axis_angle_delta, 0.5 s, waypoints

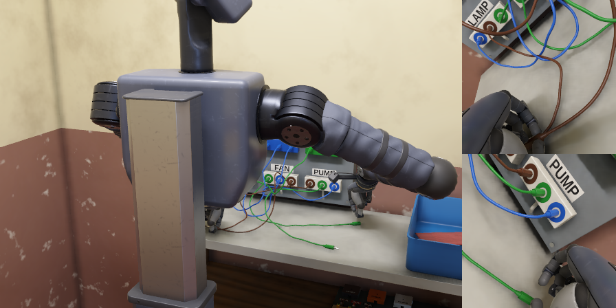R 549 -300 36, 6 -7 -100, 92 39 3, 8, tips 17 30 106, 18 64 108, 6 43 74, -10 40 66, -21 39 59. L 381 105 -4, 2 9 -100, -100 -9 -3, 0, tips 17 -36 104, 19 -55 107, 7 -44 69, -10 -40 61, -21 -40 55. Base. Camera -971 -456 673, 90 34 -28, 35 -94 -2

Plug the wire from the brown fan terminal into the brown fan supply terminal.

right position: 0.0 0.0 0.0; rotation: 0.36 -0.06 0.93 0.8; gripper: 0.9; thumb: 0.0 0.0 0.0; index: 0.0 0.1 0.0; middle: 0.0 0.0 0.0; ring: 0.0 0.0 0.0; little: 0.0 0.0 0.0
left position: -0.6 -0.5 3.8; rotation: 0.26 0.92 -0.29 0.4; thumb: 0.4 -2.2 -1.2; index: 0.6 2.3 -1.6; middle: 0.0 0.0 -0.6; ring: 0.0 -0.1 -0.4; little: 0.0 -0.1 -0.4
base: 0.0 0.0 0.0
